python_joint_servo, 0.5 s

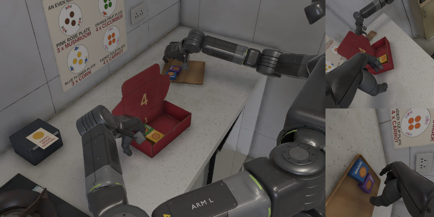R joints 60 35 -45 68 23 -62 -6, 686 -387 61, 17 -56 -81, 95 30 0, 46, tips 15 5 125, 15 88 126, 7 44 74, -10 41 66, -21 39 60. L joints 83 59 -80 100 117 -59 -48, 461 182 121, 2 -14 -99, -17 98 -14, 40, tips 15 -19 124, 24 -74 125, 6 -74 125, -10 -40 66, -21 -39 60. Torso joints 276. Base. Camera 14 676 777, 45 -65 -62, -82 -57 0
right.servo_j([1.052, 0.617, -0.789, 1.181, 0.399, -1.084, -0.098])
right.gripper.move(0.046)
right.move_thumb(0.015, 0.005, 0.125)
right.move_index(0.015, 0.088, 0.126)
right.move_middle(0.007, 0.044, 0.074)
right.move_ring(-0.010, 0.041, 0.066)
right.move_little(-0.021, 0.039, 0.060)
left.servo_j([1.444, 1.030, -1.404, 1.743, 2.041, -1.022, -0.846])
left.gripper.move(0.040)
left.move_thumb(0.015, -0.019, 0.124)
left.move_index(0.024, -0.074, 0.125)
left.move_middle(0.006, -0.074, 0.125)
left.move_ring(-0.010, -0.040, 0.066)
left.move_little(-0.021, -0.039, 0.060)
torso.move(0.276)
base.move(0.000, 0.000, 0.000)

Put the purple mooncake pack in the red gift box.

right.servo_j([1.026, 0.604, -0.793, 1.151, 0.377, -1.039, -0.084])
right.gripper.move(0.040)
right.move_thumb(0.015, 0.009, 0.125)
right.move_index(0.015, 0.084, 0.126)
right.move_ring(-0.010, 0.040, 0.066)
left.move_index(0.024, -0.075, 0.125)
left.move_middle(0.006, -0.075, 0.125)
